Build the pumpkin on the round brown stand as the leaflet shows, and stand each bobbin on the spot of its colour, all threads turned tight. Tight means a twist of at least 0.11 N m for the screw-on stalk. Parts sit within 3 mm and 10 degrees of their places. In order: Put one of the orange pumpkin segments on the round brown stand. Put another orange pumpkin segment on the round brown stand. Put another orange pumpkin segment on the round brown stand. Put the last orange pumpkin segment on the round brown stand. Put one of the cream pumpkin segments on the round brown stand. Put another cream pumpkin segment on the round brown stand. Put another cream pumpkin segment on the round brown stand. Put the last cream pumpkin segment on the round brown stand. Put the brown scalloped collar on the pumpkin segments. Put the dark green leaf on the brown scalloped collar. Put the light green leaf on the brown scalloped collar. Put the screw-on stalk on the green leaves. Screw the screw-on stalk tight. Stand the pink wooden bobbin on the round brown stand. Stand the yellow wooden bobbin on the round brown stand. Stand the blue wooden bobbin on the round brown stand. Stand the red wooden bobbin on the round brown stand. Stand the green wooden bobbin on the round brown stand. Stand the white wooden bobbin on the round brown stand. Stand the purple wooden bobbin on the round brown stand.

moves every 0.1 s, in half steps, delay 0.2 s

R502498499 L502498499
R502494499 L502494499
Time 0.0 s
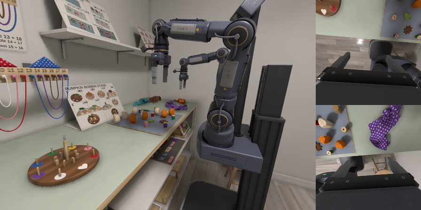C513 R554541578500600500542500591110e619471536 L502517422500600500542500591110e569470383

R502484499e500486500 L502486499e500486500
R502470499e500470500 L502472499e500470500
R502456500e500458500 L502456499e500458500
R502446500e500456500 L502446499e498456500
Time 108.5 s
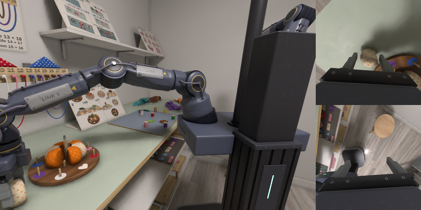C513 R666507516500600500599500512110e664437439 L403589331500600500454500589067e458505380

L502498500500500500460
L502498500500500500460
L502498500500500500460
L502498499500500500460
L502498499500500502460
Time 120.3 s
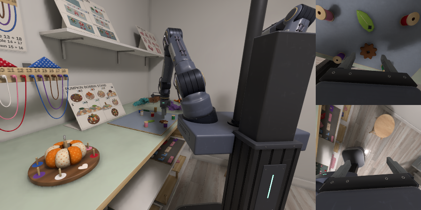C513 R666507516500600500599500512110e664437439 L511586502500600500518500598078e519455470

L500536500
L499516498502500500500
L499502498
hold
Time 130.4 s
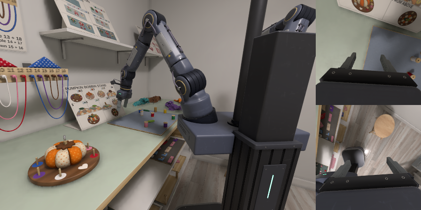C513 R666507517500600500599500512110e664437439 L441565478477597513528494596074e493447438

L535510609502508509500
L533510609502508509500
L534510611502508509500
L533510609504506509500
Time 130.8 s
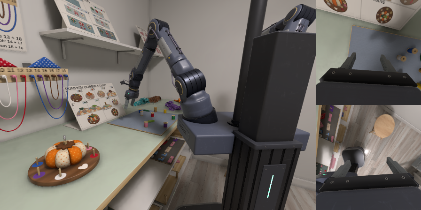C513 R666507517500600500599500512110e664437439 L448567501472595515534495594074e498451453

L535510609504506509500
L533510609502508509500
L534510611502508509500
L533510609502508509500
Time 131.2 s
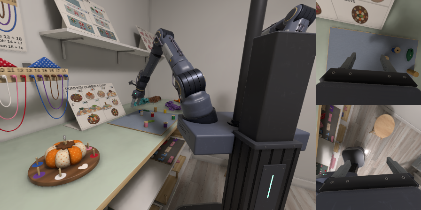C513 R666507517500600500599500512110e664437439 L455570524467593519538495592074e506458467

L533510607502508509500
L533510609502508509500
L531510609502506509500
L533514609504506509500
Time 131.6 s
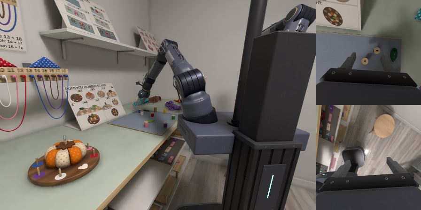C513 R666507517500600500599500512110e664437439 L462572547463590521544497590074e514469480

L532520605504508509500
L529526598502508509500
L521536567501504506500
L512542536
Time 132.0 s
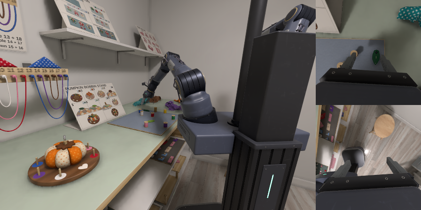C513 R666507517500600500599500512110e664437439 L469576569458588524548499588074e519485490

L501528511
hold
L499500498
hold
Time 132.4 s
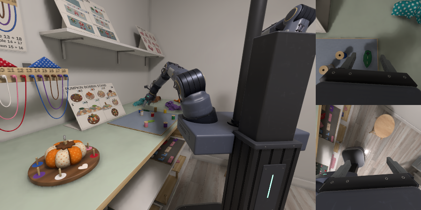C513 R666507517500600500599500512110e664437439 L471583577457587524549500587074e520500494

L500502498502500500476
L499522498
L499542498
L499552498
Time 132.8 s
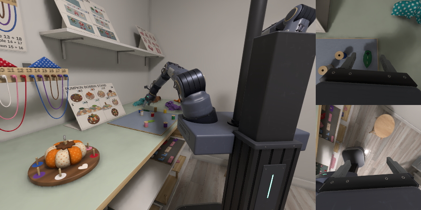C513 R666507517500600500599500512110e664437439 L471583577457587525549500587074e520500494

L500544498
L499524498
L499508498
L500498498
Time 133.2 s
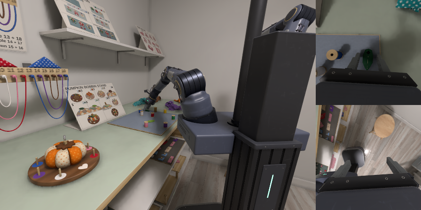C513 R666507517500600500599500512110e664437439 L471593577456587525549500587050e520507495

hold
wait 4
L501498496
hold
hold
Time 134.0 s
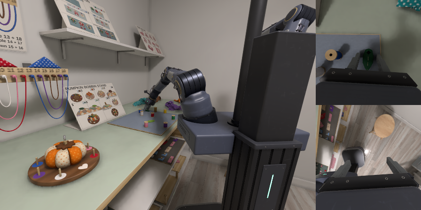C513 R666507517500600500599500512110e664437439 L471594577456587525549500587050e520508495

hold
L499498496500500500460
L499498496500500500460
L500498498500500500460
hold
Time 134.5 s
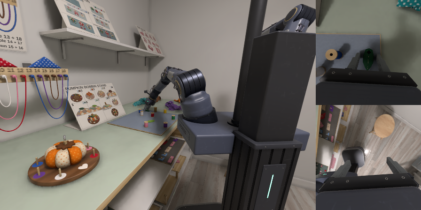C513 R666507517500600500599500512110e664437439 L471594576456587525549500587050e520508495

hold
L499498498500500500464
L499494496
L499468496
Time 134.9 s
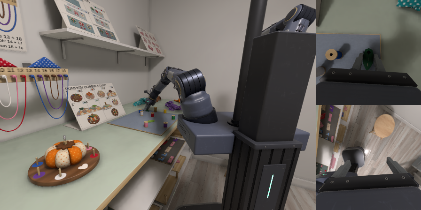C513 R666507517500600500599500512110e664437439 L471594576456587525549500587033e520508495

L498436491500502500500
L494406482500506500500
L492396467500510500500
L486400449500516500500
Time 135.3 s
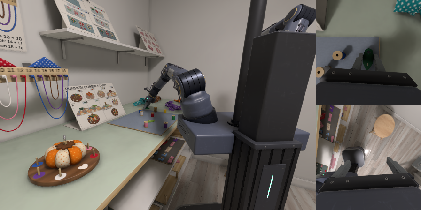C513 R666507517500600500599500512110e664437439 L470585575457587525550500587033e520502495

L479414433500520500500
L473430415500522500500
L472448405498522500500
L470466398498522500500
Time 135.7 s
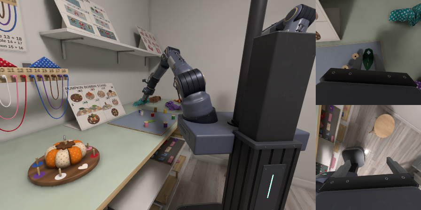C513 R666507517500600500599500512110e664437439 L467566565460586531560499580033e519478487

L467478393500520500500
L466488389500522500500
L468492389500522500500
L467496391498522500500
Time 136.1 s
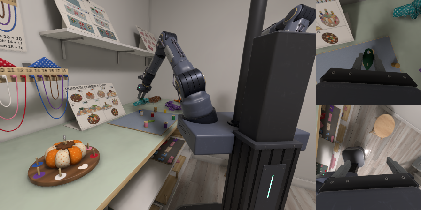C513 R666507517500600500599500512110e664437439 L461560544465586537572500570033e511460472

L467496391498522500500
L467496391500522498500
L468496389500522498500
L467494391500520500500
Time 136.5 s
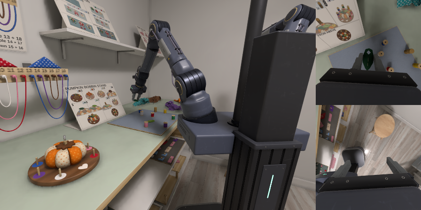C513 R666507517500600500599500512110e664437439 L454559522471586541582500557033e499451454

L469494393500520500500
L470494398500520500500e467498399
L470496396498520500500e477498408
L470496396500522500500e488498417
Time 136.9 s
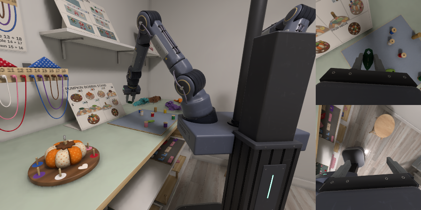C513 R666507516500600500599500512110e664437439 L448558500477586545589500545033e487449431

L469496391500522500500e495500420
L468494389500524500500e500502426
L468494389500524500500
L468496389500522500500
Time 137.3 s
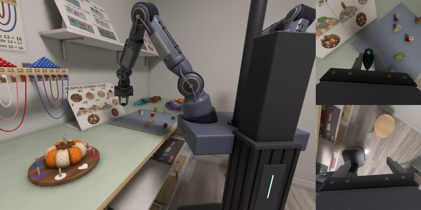C513 R666507516500600500599500512110e664437439 L441557479485586548595500531033e484448413

L468498389500522500500
L468496387500522500500
L468494387500522500500
L470496390500522502500
